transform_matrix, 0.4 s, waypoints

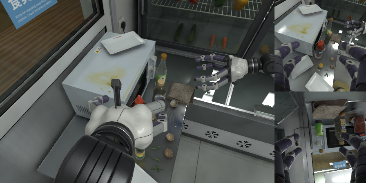R 654 -618 164, 83 41 -37, -41 91 9, 150, tips 29 -88 235, 29 88 235, -29 88 235, -29 -88 234. L 691 -61 400, 40 -67 -62, -81 -57 10, 150, tips 29 88 234, 29 -87 235, -29 -87 235, -29 88 235. Camera 467 186 871, 41 -51 -76, -78 -62 0
right matrix: -0.367 -0.411 0.835 0.654 -0.078 0.908 0.412 -0.618 -0.927 0.086 -0.365 0.164; gripper: 0.150; thumb: 0.029 -0.088 0.235; index: 0.029 0.088 0.235; middle: -0.029 0.088 0.235; ring: -0.029 -0.088 0.234
left matrix: 0.426 -0.813 0.397 0.691 -0.467 -0.573 -0.673 -0.061 0.775 0.101 -0.624 0.400; gripper: 0.150; thumb: 0.029 0.088 0.234; index: 0.029 -0.087 0.235; middle: -0.029 -0.087 0.235; ring: -0.029 0.088 0.235

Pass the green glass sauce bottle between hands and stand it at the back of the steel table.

right matrix: -0.089 -0.504 0.859 0.758 -0.054 0.863 0.502 -0.582 -0.995 -0.001 -0.104 0.153; ring: -0.029 -0.088 0.235
left matrix: 0.138 -0.926 0.350 0.728 -0.339 -0.377 -0.862 -0.106 0.930 0.000 -0.367 0.417; index: 0.029 -0.088 0.235; middle: -0.029 -0.088 0.235
